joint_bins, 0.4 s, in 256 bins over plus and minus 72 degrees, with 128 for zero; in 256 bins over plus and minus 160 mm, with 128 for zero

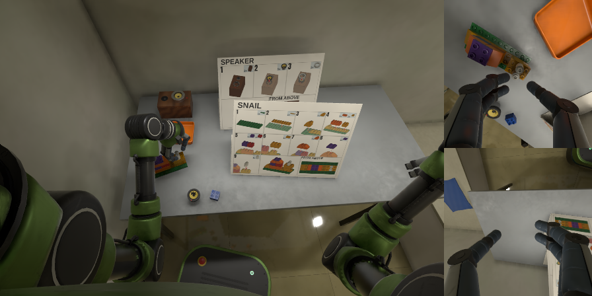R joints 30 15 129 -24 -97 -148, 474 -492 1012, 24 -11 -97, -31 93 -18, 56, tips 0 -37 146, 12 36 147, -12 36 146. L joints 13 -4 126 26 -90 144, 459 256 861, 0 0 -100, 86 -51 0, 28, tips 0 23 146, 12 -22 147, -12 -22 147. Torso joints 570. Base. Head 12 59. Camera 99 13 1560, 50 11 -86, 21 -98 0

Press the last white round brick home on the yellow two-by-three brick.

128 128 128 128 128 128 114 128 128 128 128 128 128 128 128 128 137 131 145 136 107 134 121 128 135 128 128 121 128 128 121 128 128 128 128 128 128 128
